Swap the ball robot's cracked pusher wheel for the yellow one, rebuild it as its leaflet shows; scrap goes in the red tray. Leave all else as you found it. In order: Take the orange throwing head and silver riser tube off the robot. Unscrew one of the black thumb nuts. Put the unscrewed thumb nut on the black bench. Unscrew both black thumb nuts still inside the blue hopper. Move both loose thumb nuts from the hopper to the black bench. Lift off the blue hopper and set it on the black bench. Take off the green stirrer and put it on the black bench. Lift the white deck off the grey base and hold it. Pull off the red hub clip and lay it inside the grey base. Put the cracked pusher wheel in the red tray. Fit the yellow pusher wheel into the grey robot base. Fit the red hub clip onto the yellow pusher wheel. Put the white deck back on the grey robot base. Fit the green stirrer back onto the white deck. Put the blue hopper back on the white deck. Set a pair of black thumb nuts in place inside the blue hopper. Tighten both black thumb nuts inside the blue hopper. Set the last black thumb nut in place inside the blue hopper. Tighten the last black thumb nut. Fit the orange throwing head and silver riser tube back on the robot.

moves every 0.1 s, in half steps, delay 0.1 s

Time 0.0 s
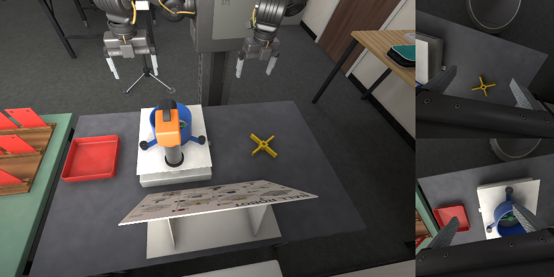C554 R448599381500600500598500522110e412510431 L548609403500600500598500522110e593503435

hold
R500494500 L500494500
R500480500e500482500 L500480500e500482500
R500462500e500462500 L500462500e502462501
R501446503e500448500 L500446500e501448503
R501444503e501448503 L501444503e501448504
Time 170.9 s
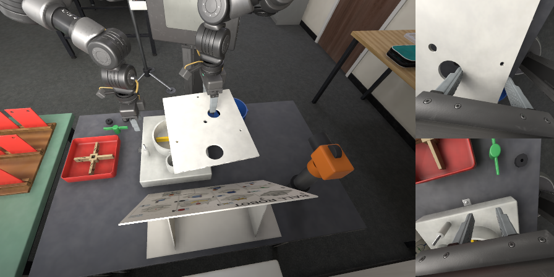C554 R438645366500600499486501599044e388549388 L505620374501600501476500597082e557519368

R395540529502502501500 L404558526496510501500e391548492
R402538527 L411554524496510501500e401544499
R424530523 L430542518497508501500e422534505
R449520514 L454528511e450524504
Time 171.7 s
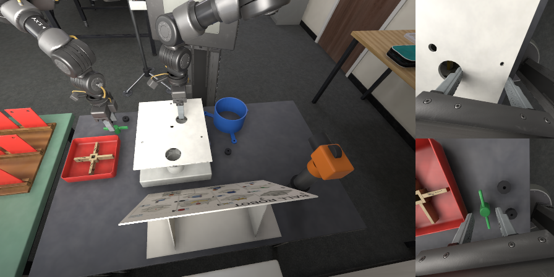C554 R411656374500600500487500599044e366556401 L481636381500600500485500599082e529532366

hold
L498498499497500501500
hold
L500500500497498501500
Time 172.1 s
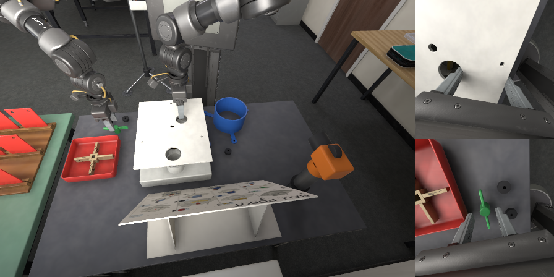C554 R411656374500600500487500599044e366556401 L481636381500600500485500599082e529532366

L500502500
L500506500497498501500
L498508499
L500510500
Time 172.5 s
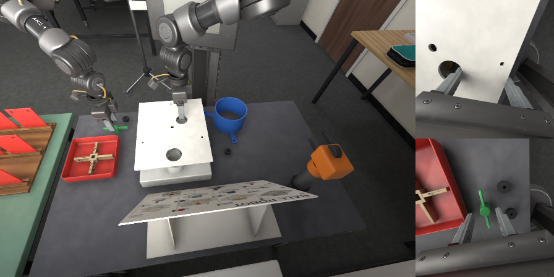C554 R411656374500600500487500599044e366556401 L480637381500600500484500599082e529533366

L500510500
L500510500
L500508500
L500508500
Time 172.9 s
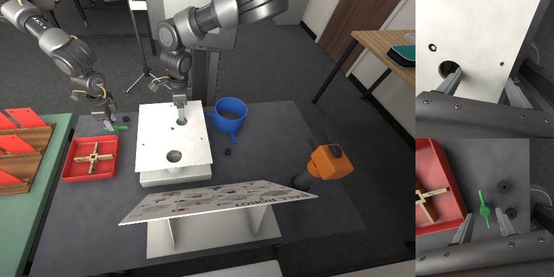C554 R411656374500600500487500599044e366556401 L480640381500600500484500599082e529535365

L501510498e499506497
L501510498e496506499
L500510500e496504499
L500508500e496504501
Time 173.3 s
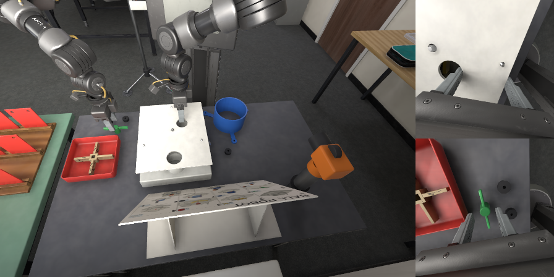C554 R411655374500600500487500599044e366555401 L480642381500600500484500599082e528537365

L500510500e496504501
L500510500e499508497
L500508500e496506499
L500506500e498502499
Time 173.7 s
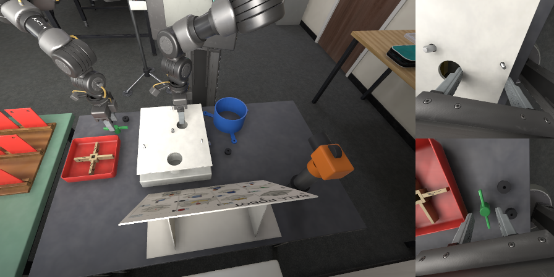C554 R411656374500600500487500599044e366556401 L480644381500600500484500599082e528539365

L500504500497500501500e497500501
L500504500
L500498500497500501500
hold
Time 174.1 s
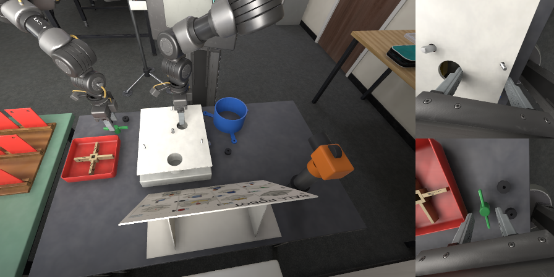C554 R411655374500600500487500599044e366556401 L480645381499600500484500599082e527539365

hold
hold
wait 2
R500504500 L500498500497500501516
R502510501 L500500500500500500500
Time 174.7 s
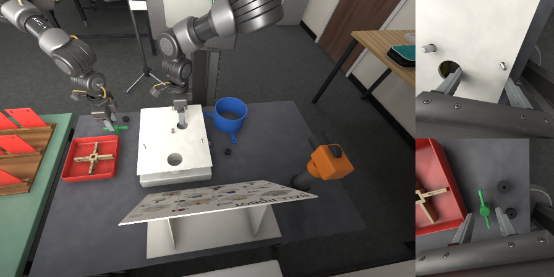C554 R411656374500600500487500599044e366556401 L480645381499600500484500599082e527539365

R502520501500498500500
R502526501 L500500500
R500536500 L500492500
R500540500 L500482500
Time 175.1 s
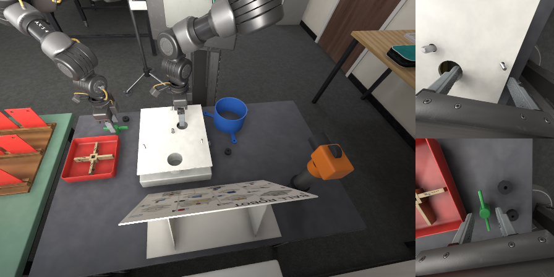C554 R412659374500600500486500599044e367558400 L480645381499600500484500599098e527539365

R501536503 L503464499
R502522501 L509452499
R502510501 L523454500
L545464499500502500500
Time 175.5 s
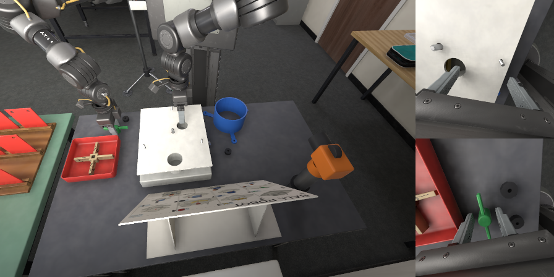C554 R412665374500600501486500599044e368563399 L481639381499600500483500599098e529535365

L572484495502504501500
L594500492503504499500
L611514492503504499500e596502485
L619520493501504498500e599508488
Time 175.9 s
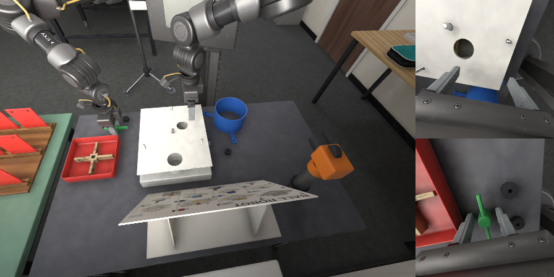C554 R412666374500600500486500599044e368563399 L492635380499600500485500599098e541531364

L623522494500506500500e608510493
L623524494
L619522493501504498500
L610520494501504498500
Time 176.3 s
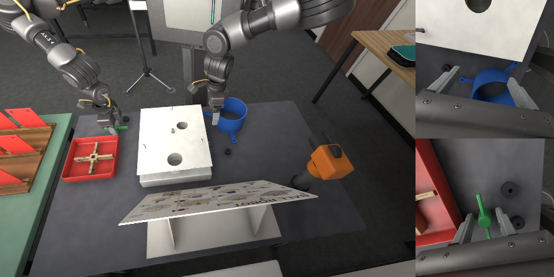C554 R412666374500600500486500599044e368563399 L515639379499600500489500599098e562533362

L589516495501504498500e596526510
L560510498e575530509
L530506500e543524504
L511502499
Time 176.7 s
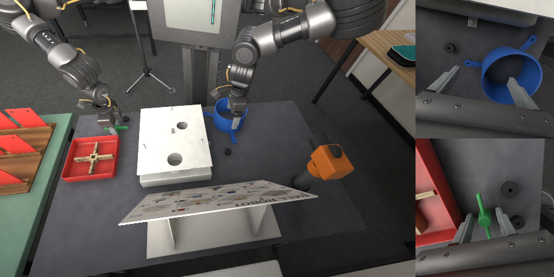C554 R412666374500600500486500599044e368563399 L532642378499600501491499600098e581538364

hold
hold
hold
R500498500500500500460 L500502500500502500460
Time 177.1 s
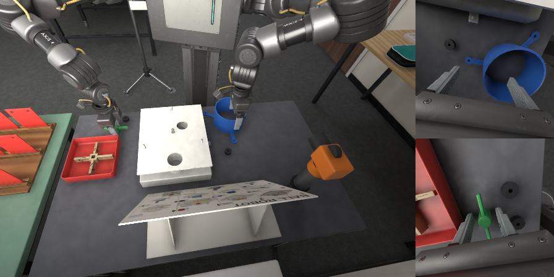C554 R412666374500600500486500599044e368563399 L534643377500600501491499600098e583539364

R497498501497502501460 L500506500500502500460
R497500501497502501460 L498514499498502499460
R497500501500500500460 L498522499498500499460
R500500500500500500472 L500530500498500499462
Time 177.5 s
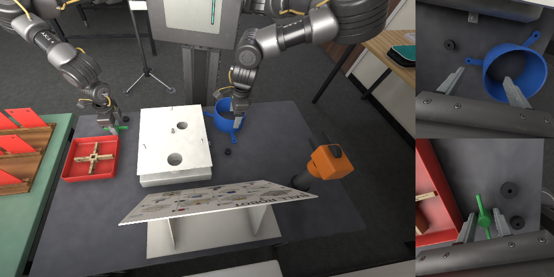C554 R412665374500600499487501599027e367563400 L534644377500600500492500600072e582540363

R500498500500500500500 L501536498
R502488501 L502538501
R500474500 L500536500
R500448500 L500528500
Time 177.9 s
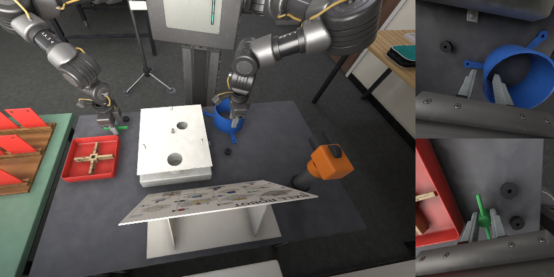C554 R412665374500600499487501599023e367563400 L534650377500600500492500600034e581546362

R500426500e495442507 L500518500
R509414499e501436504 L499508502
R520416496e511438499
R544430490
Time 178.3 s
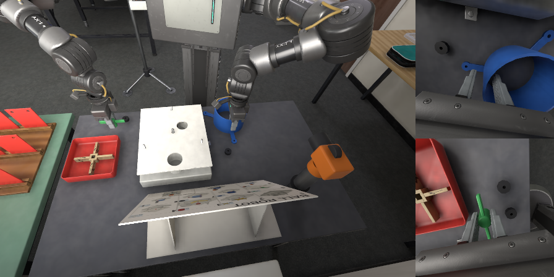C554 R412653374500600499487501599023e366553401 L534654377500600500492500600034e580550361

R563440484
R584454476
R600464473 L503500499
R612472471
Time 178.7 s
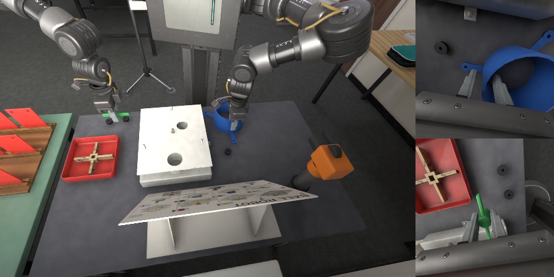C554 R422641371500600499487501599023e374546397 L533654377500600500492500600034e580550361

R614474472e597482451
R615474472e602480457
R614474472
R614474472500498500500
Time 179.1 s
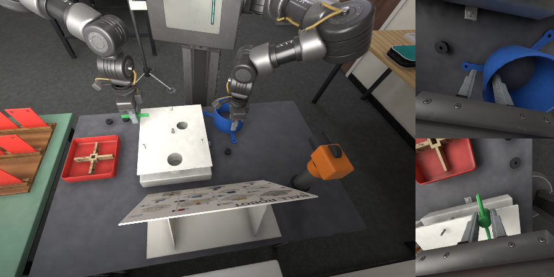C554 R444636365500600500487500599023e392542387 L534654377500600500492500600034e581550361

R612474471e606484475
R609476472e613470484
R600482475e603474491
R574498481e576490495
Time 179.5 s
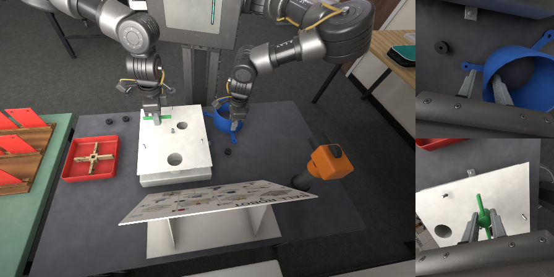C554 R462631361499600500486500599023e413539382 L534654377500600500492500600034e581550361

R544514488
R515520494
R503518499
R497512501
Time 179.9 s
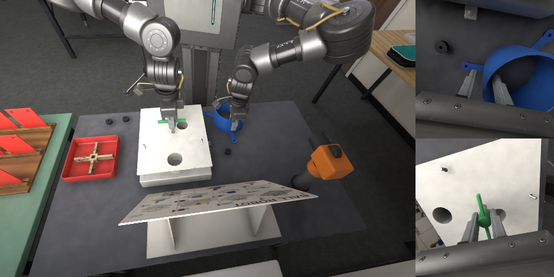C554 R475632357499600500486500599023e424539381 L534654377500600500492500600034e581550361

hold
R500500500
hold
hold
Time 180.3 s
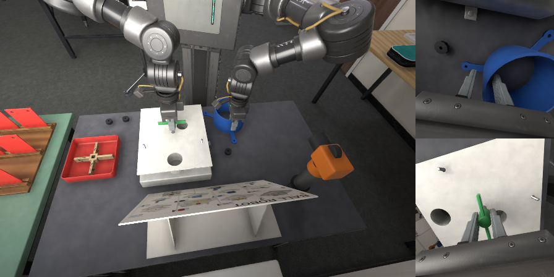C554 R475634357500600500486500599023e424540381 L534654377500600500492500600034e581550361

hold
hold
R499500497501498498500
R499502497
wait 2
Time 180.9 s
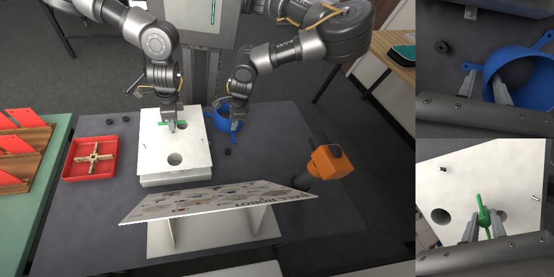C554 R475634357500600500485500599023e423540381 L534654377500600500492500600034e581550361

R500500500
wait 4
R500500500
R500502500
R500506500
R500510500
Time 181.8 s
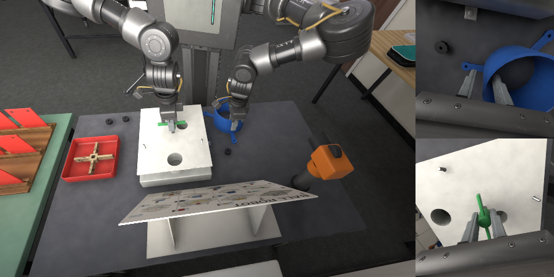C554 R475634357500600500485500599023e423540381 L534654377500600500492500600034e581550361

R500512500
R500512500
R500514500
R500514500
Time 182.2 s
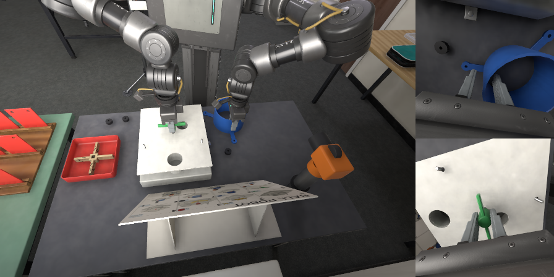C554 R475636357500600500485500599023e423542380 L534654377500600500492500600034e581550361

R500512500
R500510500
R499512502
R499514502
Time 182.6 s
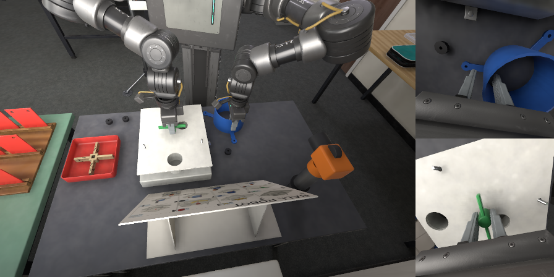C554 R475639357500600500485500599023e424544380 L534654377500600500492500600034e581550361

R500514500
R500512500
R500516500
R500520500
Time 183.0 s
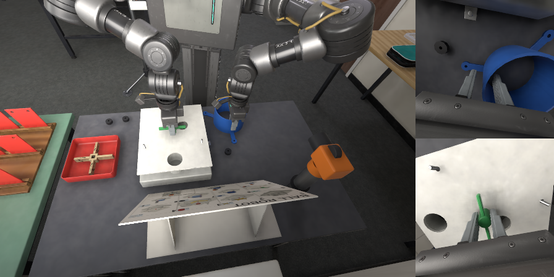C554 R475640357500600499485501599023e424545380 L534654377500600500492501600034e581550361

R500526500502498501500
R500530500
R500534500
R500538500
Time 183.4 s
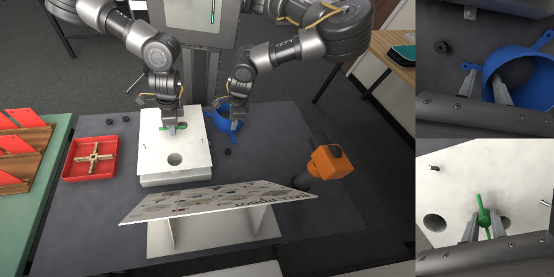C554 R475640357500600499485501599023e424545379 L534654378500600499492501600034e581550361

R499502496500500500500
R501502498
hold
R501496498500500500500
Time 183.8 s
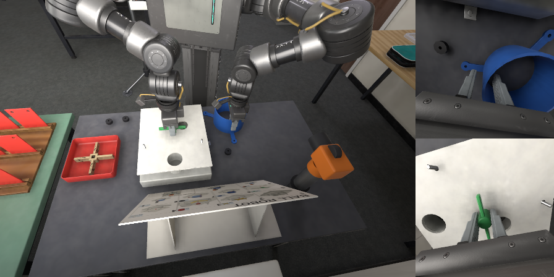C554 R475641357500600500485500599023e424546379 L534655377500600500492500600034e581550361

hold
hold
R500496500
hold
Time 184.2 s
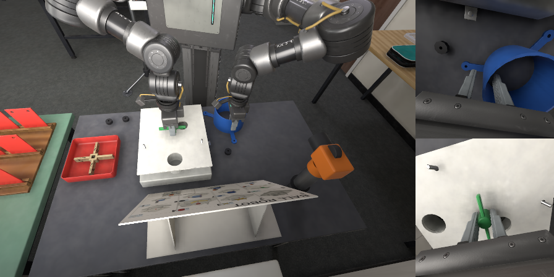C554 R475641357500600500485500599023e424546379 L534654377500600500492500600034e581550361

hold
R500496500500500500522 L500500500500500500466
hold
hold
hold
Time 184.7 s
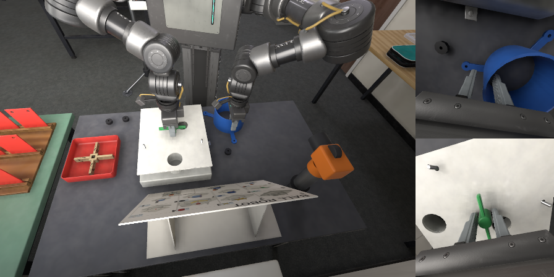C554 R475641357500600500485500599037e424546379 L534654377500600500492500600027e581550361

hold
hold
hold
R499490502
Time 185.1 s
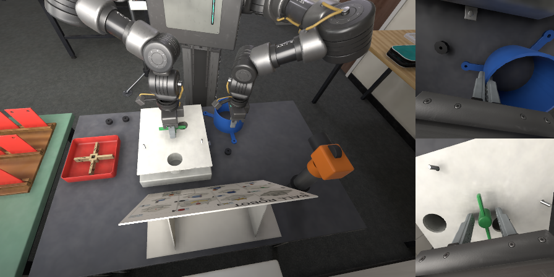C554 R475641357500600500485500599045e424545379 L534654377500600500492500600002e581550361

R500476500
R500454500 L500490500
R497438501 L500474500
R490432505500498500500 L499446502
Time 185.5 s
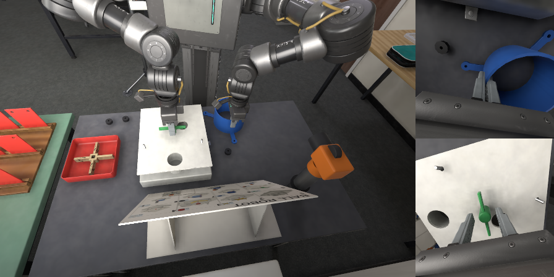C554 R475635357500600500485500599045e424543380 L534654377500600500492500600002e581550361

R478442509500494500500 L499424502
R456468518500488500500 L496408501500498500500
R435492524500484500500e436480514 L491404497500496500500e506414525
R412518533502478501500 L479412488501490498500e494420523
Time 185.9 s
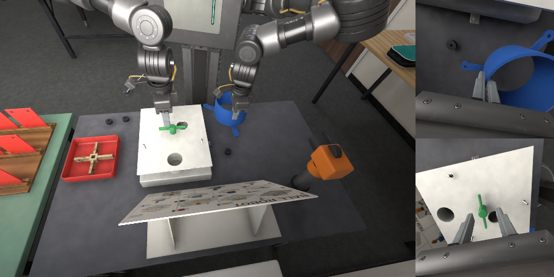C554 R470626359500600499480501598045e419535382 L534639377500600499491501600002e583539364

R396534538502474501500 L464420477501482498500e481430519
R388544542500472500500 L444430466502474501500e466446514
R388546542500472500500 L430438457502468501500e453454507
R390546542500472500500 L422444452500462500500e440464502
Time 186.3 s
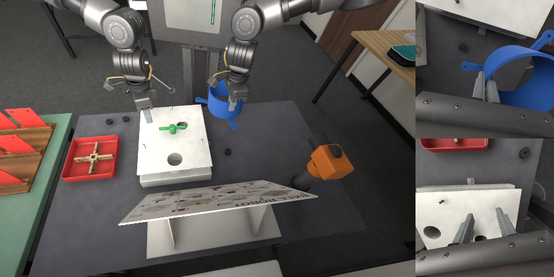C554 R450632366500600500464500593045e401536386 L526624372500600500478500598002e580525368

R390544542502474501500 L418448448500460500500e434470500
R390544542502474501500 L416450448499460502500e432474502
R391544540500472500500 L416450448499460502500
R388546542500472500500 L416450448499458502500
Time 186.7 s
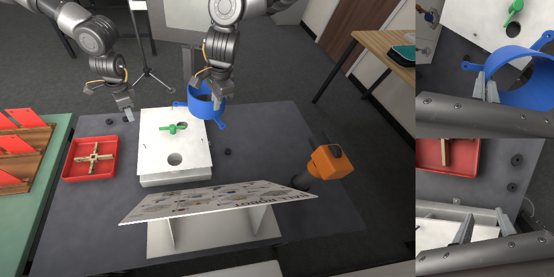C554 R430641374500600500448500585045e383540392 L510615363500600500454500589002e568519368

R388546542500472500500 L418452448500458500500
R391544540500472500500 L427468454500458500500
R400544539500474500500e417546569 L437486461500460500500
R424544529500482500500e436548556 L457516472499460502500
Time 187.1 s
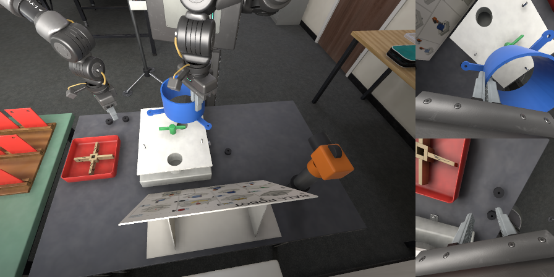C554 R409649382500600500433500574045e365547404 L496607353501600500431500572002e554516369

R453542520500488500500 L471536479499460502500
R481532506 L487560489499460502500
R495522502 L496570494500464500500
R500512500 L500562500500472500500
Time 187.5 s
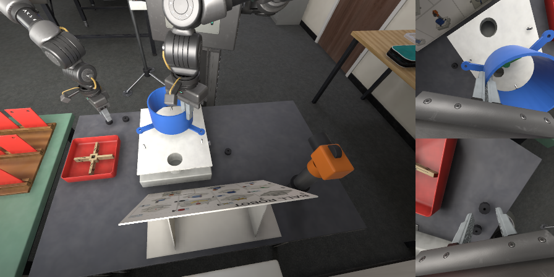C554 R400657385501600500427500569045e356554412 L490615350500600500414500552002e547523366

L500540500500482500500
L499518502
hold
L501500503501500503500
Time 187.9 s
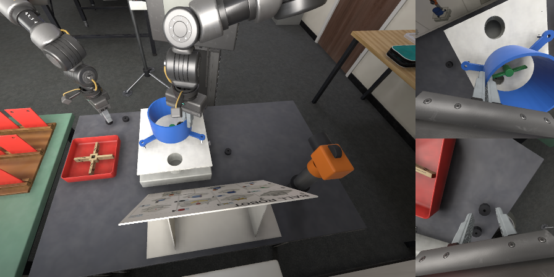C554 R400658385501600500427500569045e356556411 L490622350501600500409501542002e545530364

hold
hold
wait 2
L500502500
L501504498
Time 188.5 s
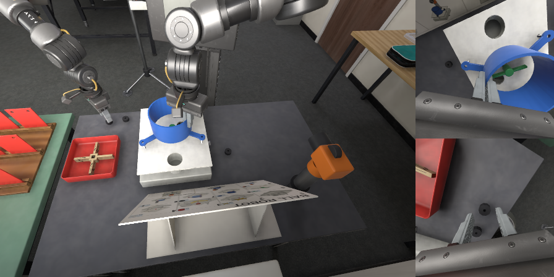C554 R400658385501600500427500569045e356556411 L490622350500600500409500542002e546530363

L501508498502500501500
L500508500
L499510502
L499510502
